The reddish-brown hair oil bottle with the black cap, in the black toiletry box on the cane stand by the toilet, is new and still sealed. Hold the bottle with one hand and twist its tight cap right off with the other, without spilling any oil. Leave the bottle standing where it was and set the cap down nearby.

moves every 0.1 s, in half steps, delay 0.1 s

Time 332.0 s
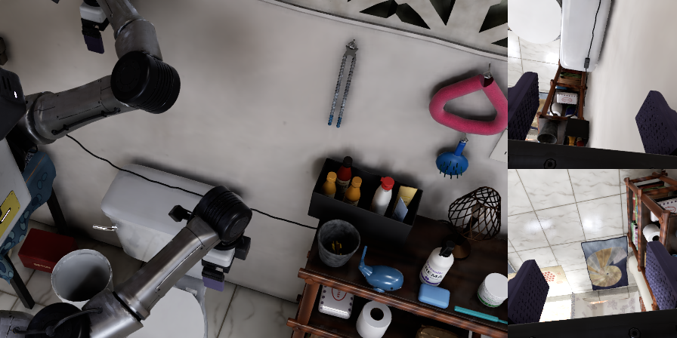C553 R496767393500600499531501595094e434740343 L422746530500600500531500595094e457708456

hold
B505500500
B517500500
B533500500
B547500500
B553500500
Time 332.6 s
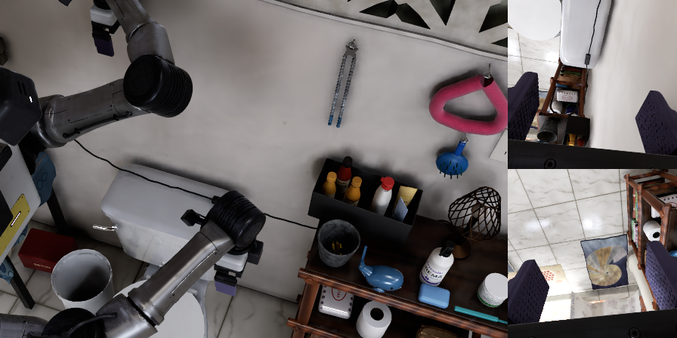C553 R507767389500600500531500595094e446740339 L434746526500600500531500595094e468708452

B553501501
B546501501
B533500500
B516500500
hold
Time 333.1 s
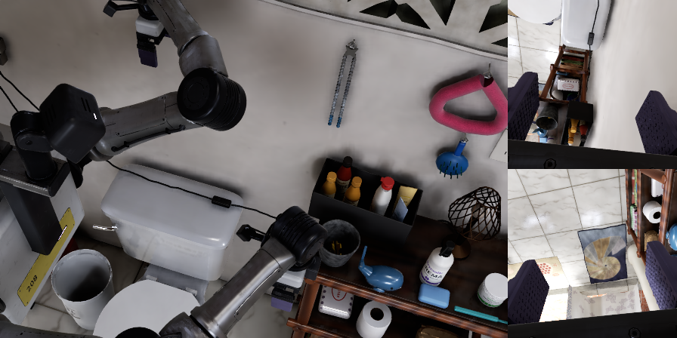C553 R529766383500600499530501595094e466740333 L455746519500600500530500595094e489708446

hold
hold
hold
hold
hold
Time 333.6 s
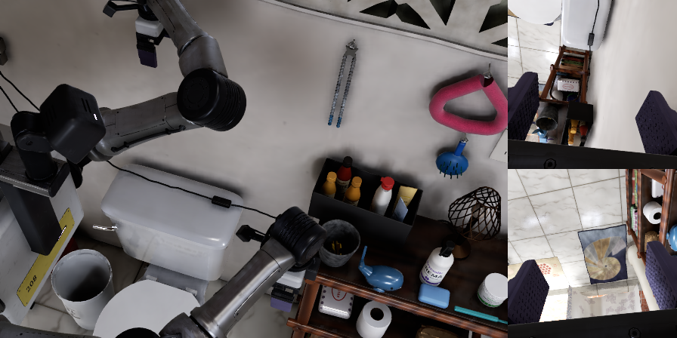C553 R527767383500600500530500595094e466740333 L453746520500600500530500595094e488708446

R503508503508506501474 L500500478500514500476
R508516508516514503500 L504500454500530500500
R510520508522520505500 L513504434500542500500
R511522511526524506500 L521510424500550500500
R512526514530526506500 L537518422500554500500
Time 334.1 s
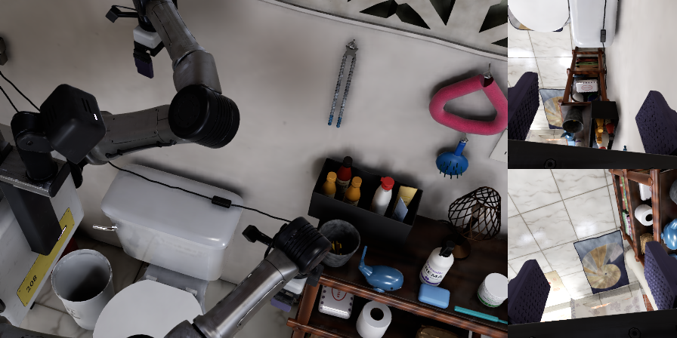C553 R529770385498599512541490591087e466743332 L455746509500600500552500585090e485708436

R513530514530526506500 L554524429500554500500e466524405
R517532516530526506500 L567532444500554500500e472528423
R519534517530526506500 L576538458498554499500e485532444
R521538517531526504500 L583540468498554499500e493532460
R521542517529528503500 L585540473500554500500e502540470
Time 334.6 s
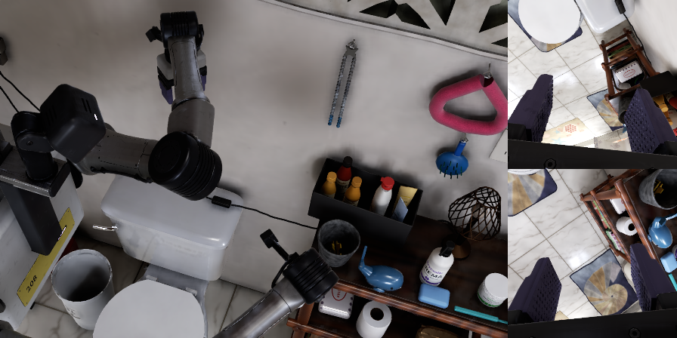C553 R533779389499592540563470572068e467754328 L472755493500600500588500548070e478715413

R521542517528528505500 L584542475500554500500e524570480
R523542518530526506500 L584542475498554499500e537596485
R525542517530526506500 L585542477499554497500e535602489
R523542516530526506500 L585544477501556498500e526594494
R523540516531526504500 L585542477500556500500e519582495
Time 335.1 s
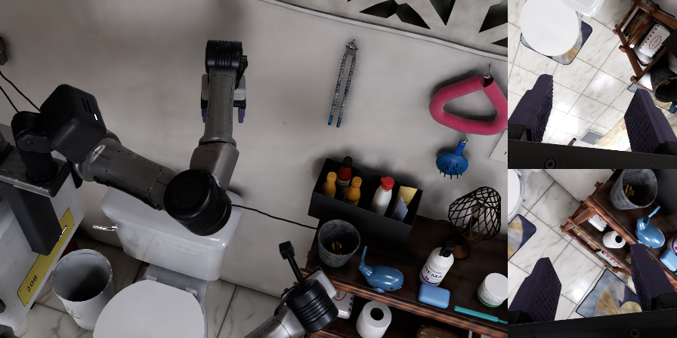C553 R540790394507578563580458543068e466768326 L495766486500600500600500499070e483735407

R525542517531526504500 L586542476498554499500e513566499
R525542517528526505500 L586542476499554497500e509556499
R527540518528526505500 L585542477501554498500
R527538518530526506500 L585542477500554500500
R528538521530526506500 L586542476498554499500
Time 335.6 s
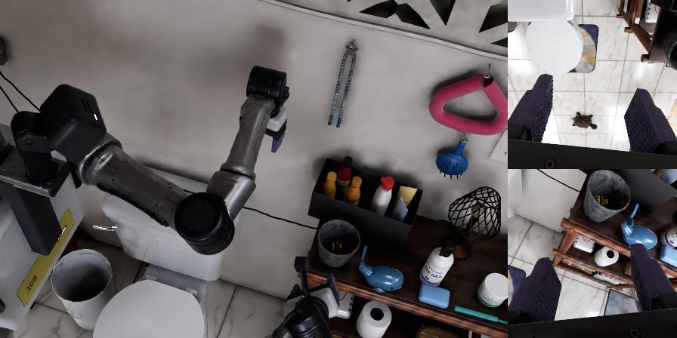C553 R547801399521559578588455510068e464782327 L517778479499600500586501449070e486752406

R530536521528528505500 L585540477499554497500
R533534520529528503500 L585542477501554498500
R533532520531526504500 L585542477501554498500
R532530522530526506500 L585542477499554497500
R534526523528526505500 L587540480499554497500
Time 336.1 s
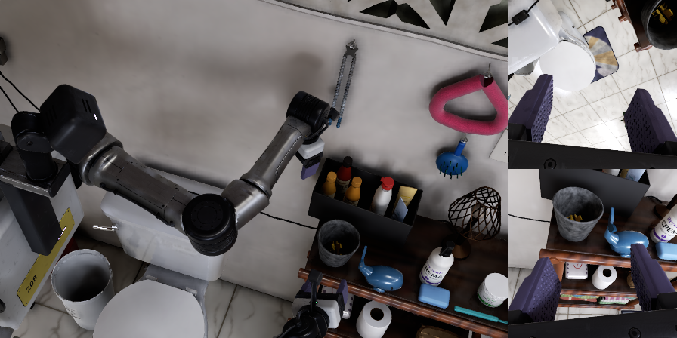C553 R556811405541535584589463472068e461796336 L542790471499600500546500411070e490758410

R534524523528528505500 L587542484501554498500
R531520519530528506500 L586542502501554498500
R529516519530526506500 L585542520499554497500
R527512518528526505500 L576538545499554497500
R525508517528526505500 L564532564501554498500
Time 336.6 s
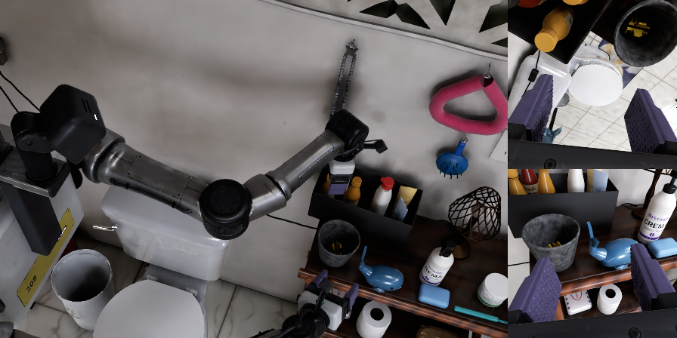C553 R564816411560515579580479443068e459803349 L565802473499600500496500400070e498763426

R523506512528528505500 L548524572501546498500
R520506510528526505500 L536518569499534497500
R516504509524522504500 L525512558499518497500
R512504507520518504500 L518508545
L509504525
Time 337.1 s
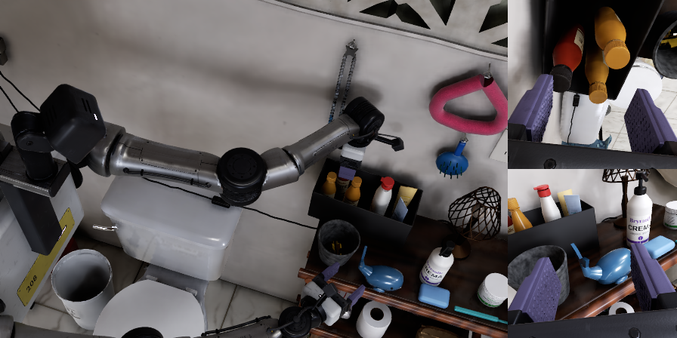C553 R569818413575501566566499425068e457806360 L574807488500600500470500405070e504764446

R503500499 L502502510
R501498498
hold
hold
hold
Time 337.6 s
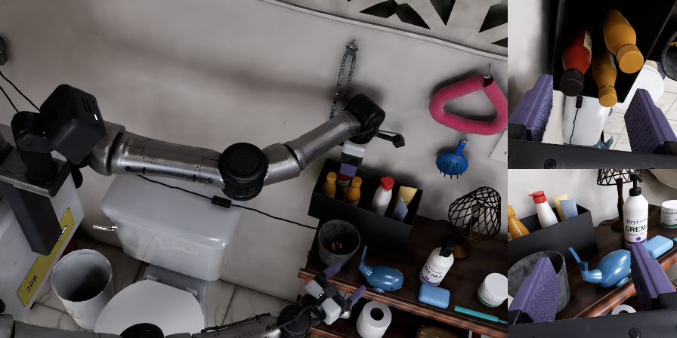C553 R570818413576500565565500424068e457806360 L574807489500600500470500405070e504764447

hold
hold
R499500502
L500500500500502500500
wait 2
L494508508503500499479
L489516517504500500500
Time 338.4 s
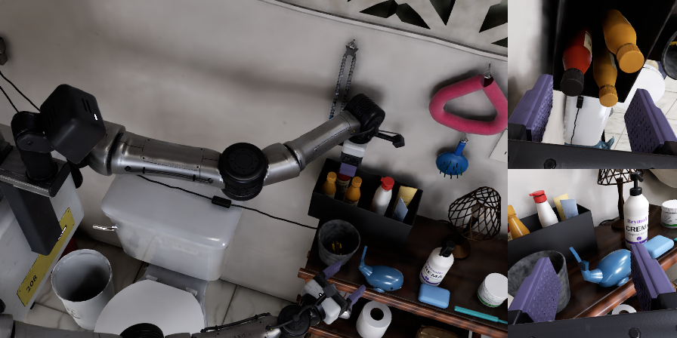C553 R569818414576500565565500424068e457807360 L574807489500600500469500405070e504764446

L489524517504500500500
L492528514505500498500
L495528507
L497522501504500500500
L500512500
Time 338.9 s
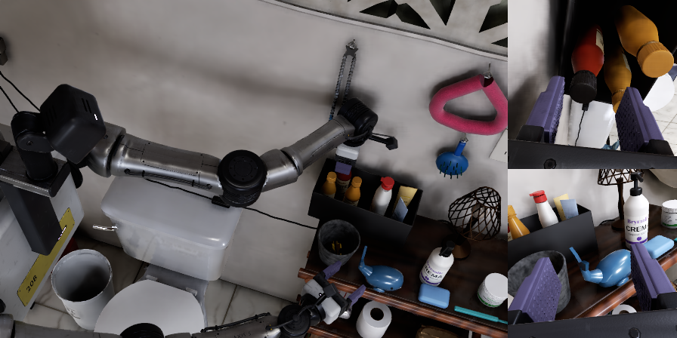C553 R569818414576500565565500424068e457807360 L572813493501600504469504405049e503768445

hold
R500500500
hold
L500500500500500500460
L500500500500500500460
L500500500500500500460
hold
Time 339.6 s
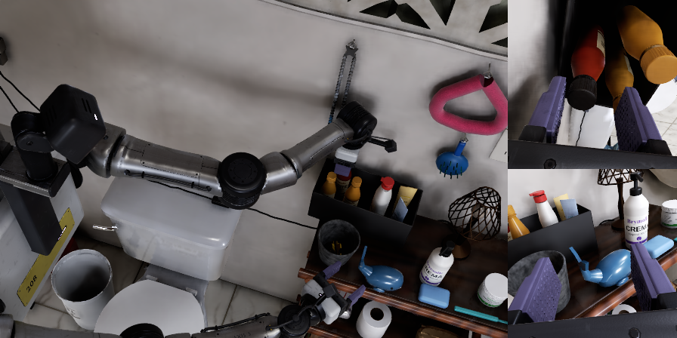C553 R569818414576500565565500424068e457807360 L572815493501600505469505405049e503769445

hold
L500500500500500500461
hold
hold
L500496500
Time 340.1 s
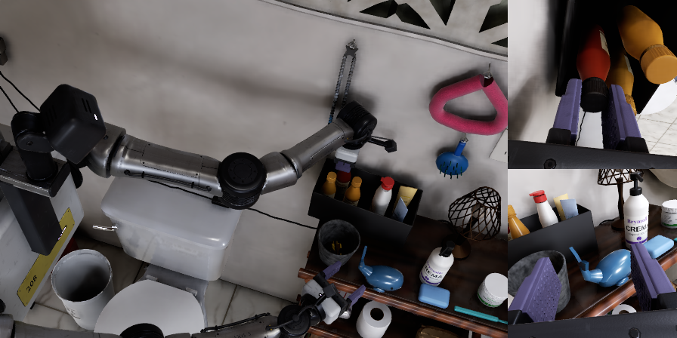C553 R569818414576500565565500424068e457807360 L572815493501600505469505405023e503769445

L501480498
L502460496
L500438496
L500422496
L500410496
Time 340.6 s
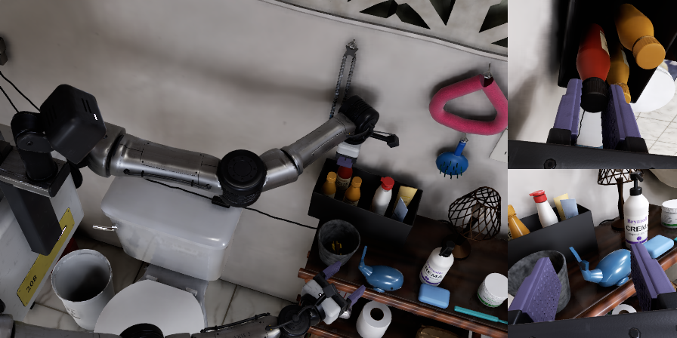C553 R569818414576500565565500424068e457807360 L571805492501600505469505405023e503763444

L500402496500502500500
L500398494500512500500
L499398491499526502500
L493408475499540502500
L484424454499548502500
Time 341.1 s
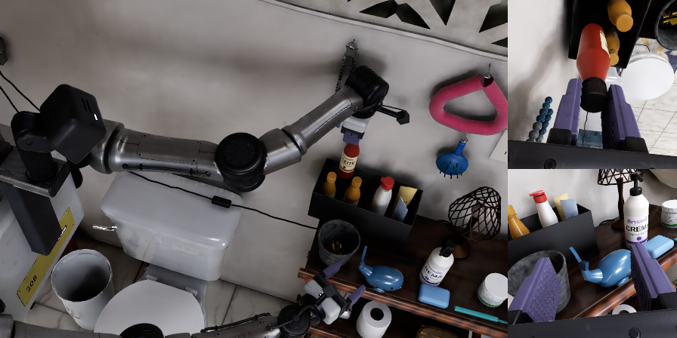C553 R569818414576500565565500424068e457807360 L571781490501600505460505409023e503751445

L476458427498552504500
L474488413498552504500
L479508405500552504500
L489516402501552503500
L504520402499552502500
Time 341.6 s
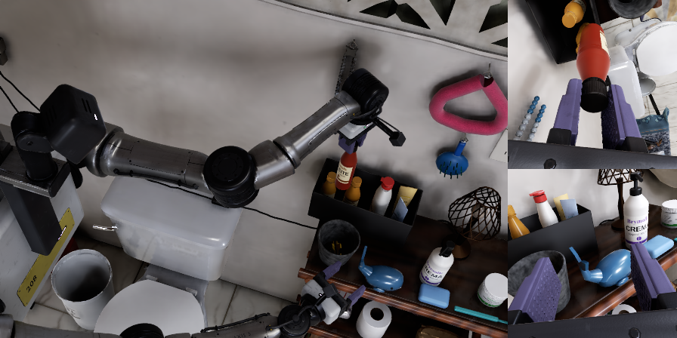C553 R569818413576500565565500424068e457807360 L566771471501600504422503437023e498747428

L517526403497552503500
L524530406498552504500
L527530405499552502500
L525530404498552499500
L523532403497552501500
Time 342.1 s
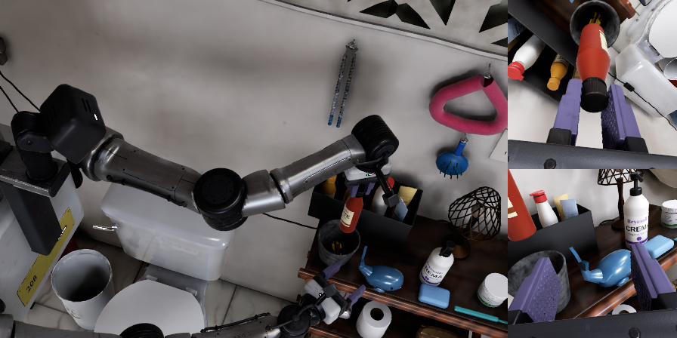C553 R569818414576500565565500424068e457807360 L570778445500600503402501482023e494750419

L512534405497552501500
L497534410497552501500
L483534417497552501500
L477530432498550499500
L478522454498538499500
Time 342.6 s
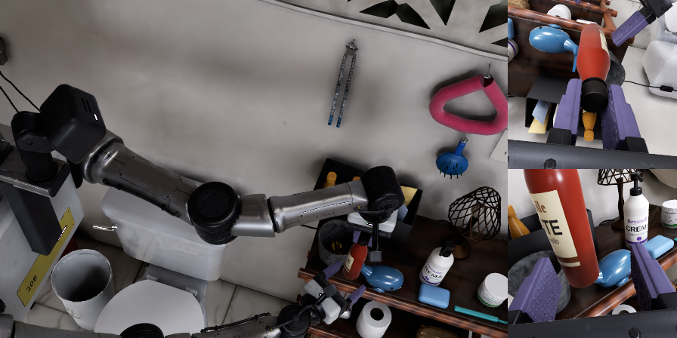C553 R569818413576500565565500424068e457807360 L570789418500600500407500536023e489755409

L482514475499524502500e483530478
Re500500500 L487508484499518502500e494558493
L489506485500514500500e500558500
Le498526499
hold
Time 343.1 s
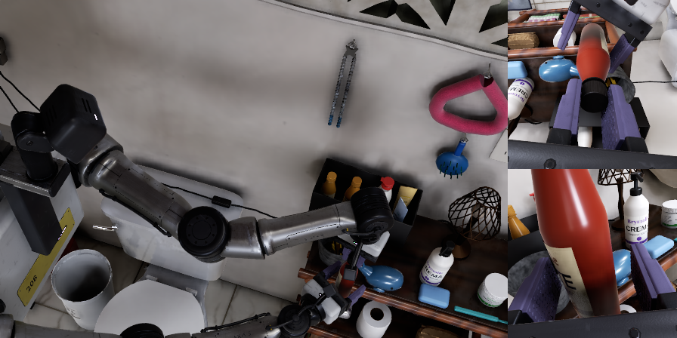C553 R569818414576500565565500424068e457807360 L566792412500600500416500554023e487764407

hold
hold
L500500500
R500500500500502500460
R500500500500502500460
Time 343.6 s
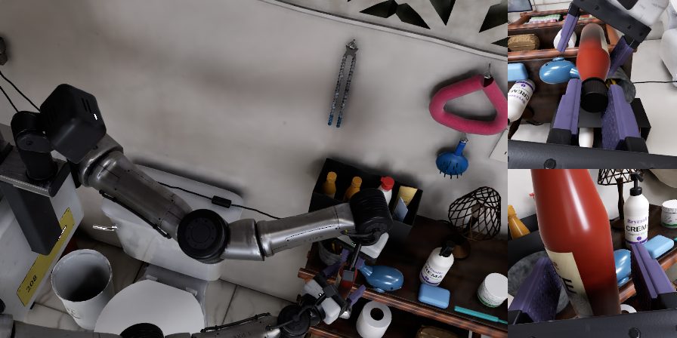C553 R569818414576500565565500424068e457806360 L566792411500600500416500554023e487765407

R500500500500500500460
hold
hold
R500500500500500500460
R500500500500500500460
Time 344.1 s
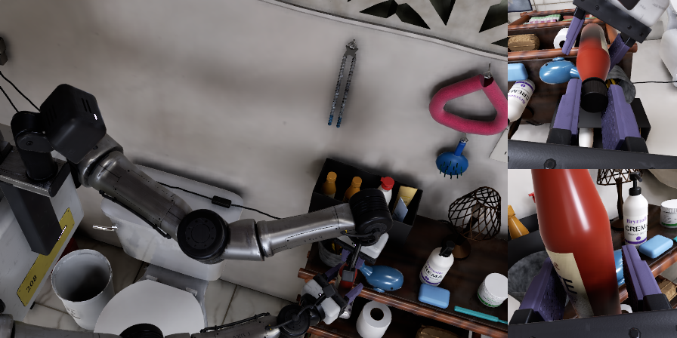C553 R569818414577500564564500423045e456807360 L566792411500600500416500554023e487765407

R500500500500500500460
hold
hold
L500498500500492500500
L497498501500466500500
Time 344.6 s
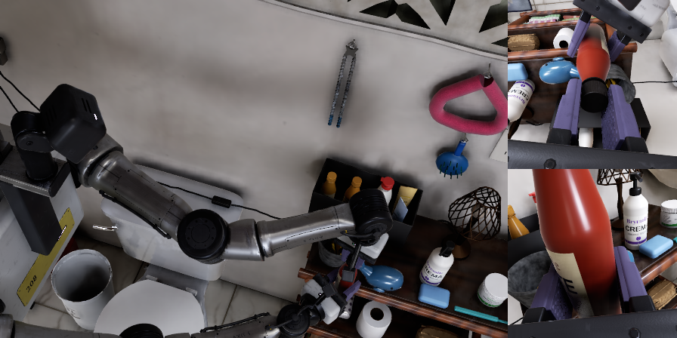C553 R569818414576500564564499424039e456807360 L566792411500600500416500553023e487765407

L497498501500436500500
L496498500500408500500e498510499
L493498501500392500500e500518500
L491500501500386500500e494520498
L493500497500386500500e496516498
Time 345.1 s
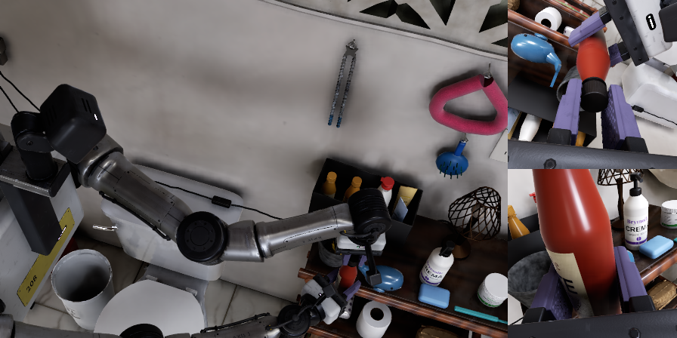C553 R569818414576500565565499424039e456807360 L565792412500600500402500482023e486768406

R501500498502500501500 L493498495500386500500e496514498
L493498495500386500500e497510497
L496498494500386500500e498508499
L496498494500386500500e500508500
L499498493500386500500
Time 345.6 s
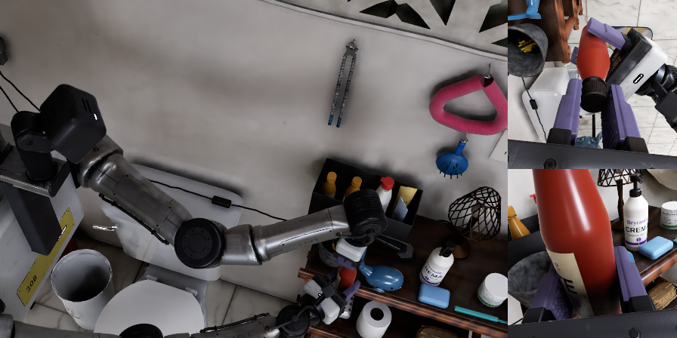C553 R569818413576499565565499424039e456807360 L563792410500600500469500405023e486770406

L500498494500386500500e502500501
L501498492500386500500
L502500494500386500500
L505498493499386502500e501490503
L506498496499386502500e506492507
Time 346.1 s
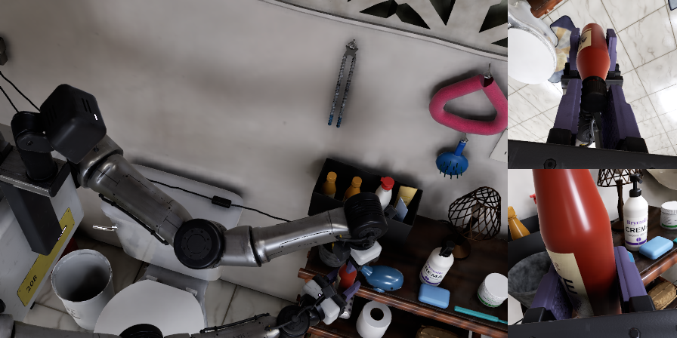C553 R569818413576499565565500424039e456807360 L564792408501600500560499420023e485769405

L508498497500384500500
L508498497500384500500
L507498499499386502500
L506498500499386502500
L507498503500386500500
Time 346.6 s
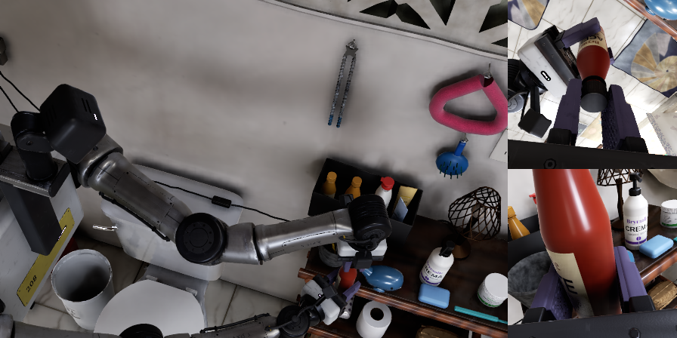C553 R569818413576500564564500424039e456807360 L566791408500600500599500515023e486766406

L505496504500386500500
L504492506499386502500
L504490506499400502500
L503492503500442500500
L502498501500482500500
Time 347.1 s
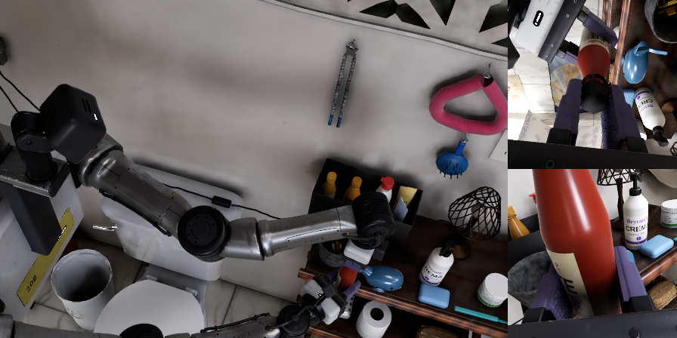C553 R569818413576500564564500424039e456807360 L567790409500600500533500594023e487762407

hold
L500500500
hold
hold
R502498501
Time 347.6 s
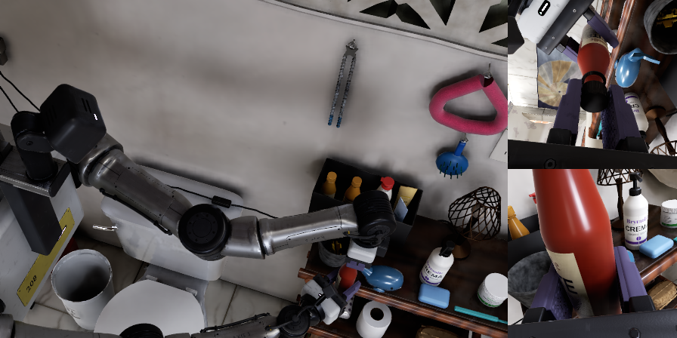C553 R569818413576500564564500424039e456807360 L567790409500600500530500595023e487762407

hold
hold
hold
L498484499500524500500
L497468501500550500500
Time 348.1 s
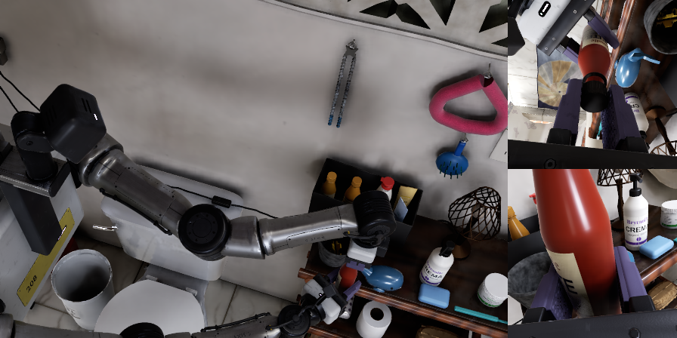C553 R569818414576500565565500424039e456807361 L567790409500600500530500595023e487762407

L496468520500572500500e504498506
L494480545500588500500
L490498570500594500500
L487514583500596500500
L480536585500596500500
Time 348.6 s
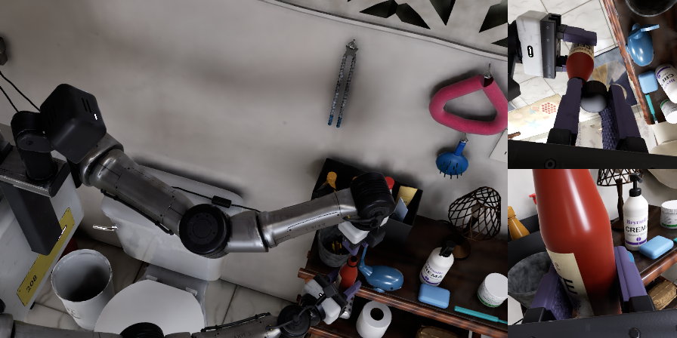C553 R569818414576500565565500424039e457806361 L565785420500600500588500547023e488765409

L473554575502596501500
L466576551506596500500e483582495
L462592528512596498500e467598486
L460602513513596495500e455612488
L461602510511592494500e448622500
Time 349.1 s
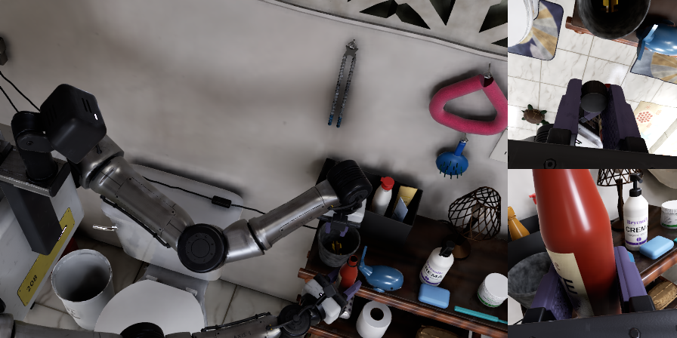C553 R570818414576500565565500424039e457806361 L557803435502600504592500460023e482788407

L464602509509580493500e446618510
L468602508509562493500e445606516
R500498500 L482602507504534495500e456590532
L497602507501512498500e471566533
L507594509e484542523
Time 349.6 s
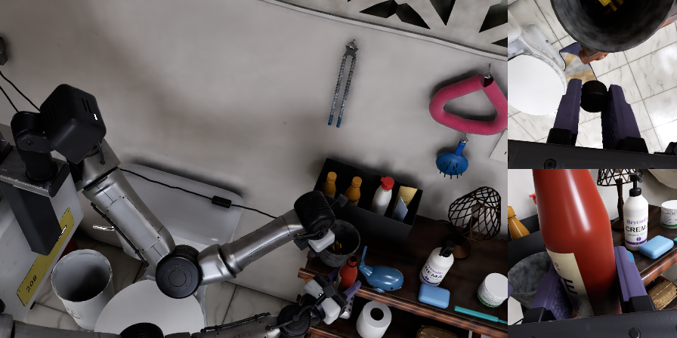C553 R569818413576500564564500424039e456806361 L549831437511599508557500418023e470814413

L511586509
L510572506
L507558505
L505544504
L504532502
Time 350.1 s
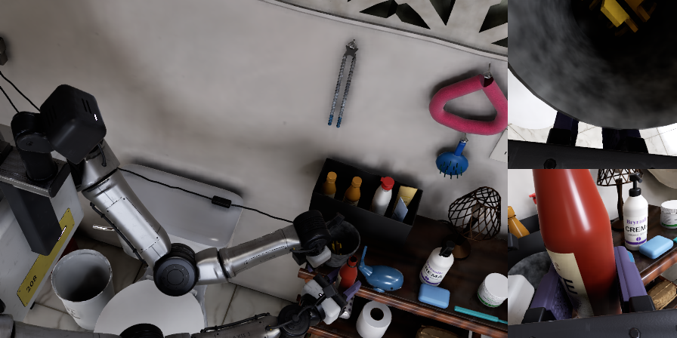C553 R569817413576500564564500424039e456807360 L551850439511599508557500418023e468819416

L502516501
L502504501
hold
hold
L502502501500500500513
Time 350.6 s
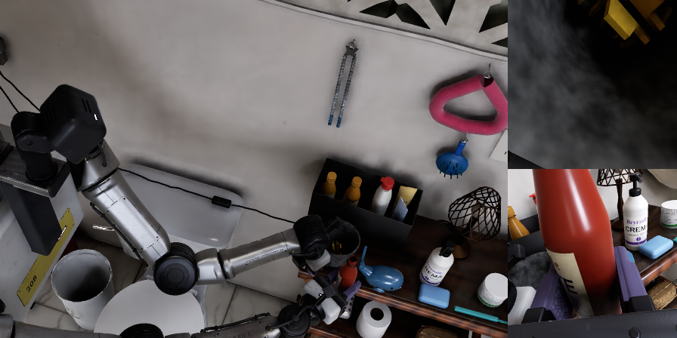C553 R569817413576500564564500424039e456807360 L552855439511599508557500418023e468820417

hold
hold
hold
hold
L500500500
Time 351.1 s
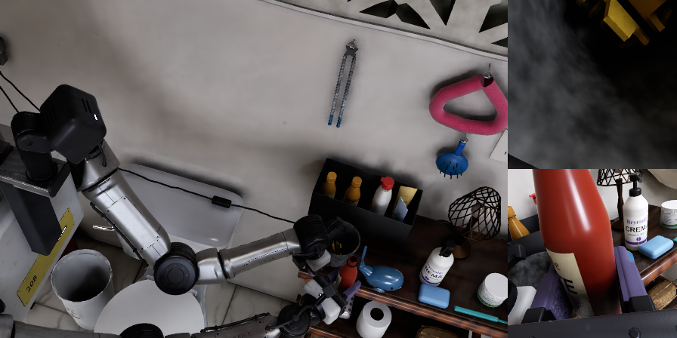C553 R569818413576500564564500424039e456807360 L552855439511599508557500418031e468820417

hold
hold
L498488499
L497466497
L494442493499498502500
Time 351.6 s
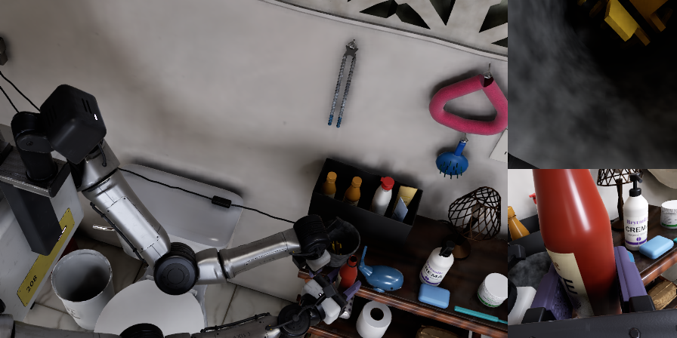C553 R569817414576500564564500424039e456807360 L551853439511599508557500418036e468819416

L490426492495494507500
L488412493494488510500e522466490
L489400491494486510500e526460489
L499392491492484510500e536448491
L513392490492482510500e548432494
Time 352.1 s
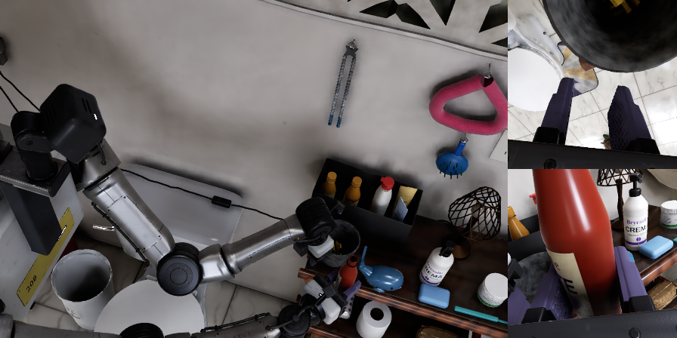C553 R569817414576500565565500424039e456807360 L549833437505600504563500422036e472812413

L527392492494482508500e551414493
L535394493496484505500e548402490
L538396492499484502500e542400492
L539396490500484500500e538400498
L537402479500484500500e531408504
